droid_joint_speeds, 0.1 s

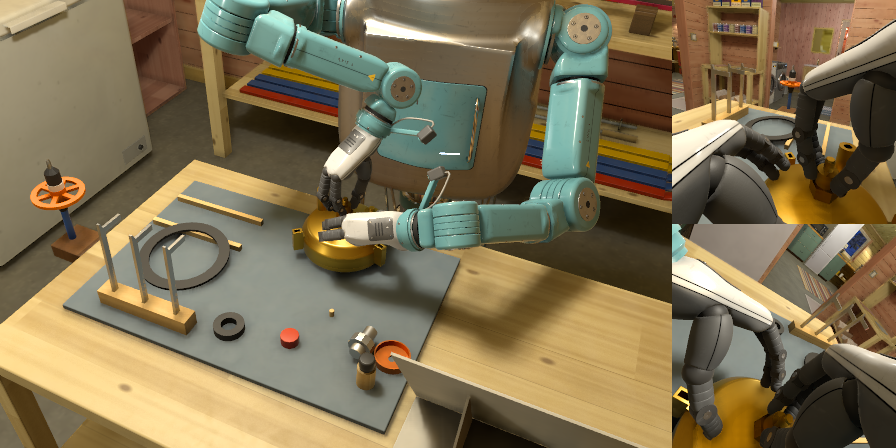R joints 116 15 -110 129 77 -100 152, 389 -99 110, 1 0 -100, 75 -66 1, 13, tips 15 31 124, 22 58 125, 4 60 126. L joints 50 8 -41 84 85 -76 2, 419 -82 87, -62 -43 -66, -50 86 -9, 66, tips 16 -6 124, 21 -87 125, 4 -87 125. Torso joints 288. Base. Camera 1243 112 792, -75 -20 -64, -27 96 1

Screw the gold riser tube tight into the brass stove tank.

[0.01, 0.04, -0.02, 0.08, -0.11, 0.04, -0.11, 0.86, 0.001, -0.026, 0.005, 0.001, 0.017, 0.006, 0.001, 0.015, 0.005, 0.00, 0.00, 0.00, 0.00, 0.00, 0.00, 0.00, 0.32, 0.000, 0.000, 0.000, 0.000, 0.000, 0.000, 0.000, 0.000, 0.000, 0.000, 0.000, 0.000, 0.00]
